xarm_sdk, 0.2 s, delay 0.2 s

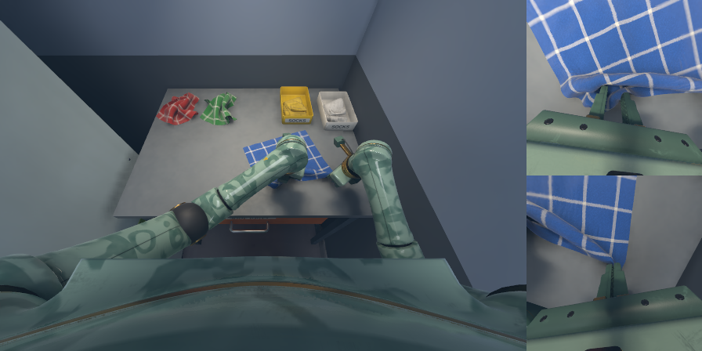R 435 -251 842, 33 5 -94, 61 -77 18, 2. L 440 -70 833, 26 0 -97, -25 -97 -7, 24. Base. Head 0 60. Camera 123 0 1384, 50 0 -87, 0 -100 0
right.set_servo_cartesian([434.7, -251.0, 842.3, 169.5, -16.5, 41.4])
right.set_gripper_position(15)
left.set_servo_cartesian([440.1, -70.0, 832.8, -176.1, -14.7, -15.3])
left.set_gripper_position(189)
base.move(0.0, 0.0, 0.0)
head.move(0.0, 60.1)

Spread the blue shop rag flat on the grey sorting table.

right.set_gripper_position(0)
left.set_servo_cartesian([439.1, -60.6, 840.6, -176.2, -12.7, -16.3])
left.set_gripper_position(313)
base.move(0.2, 0.2, 0.0)
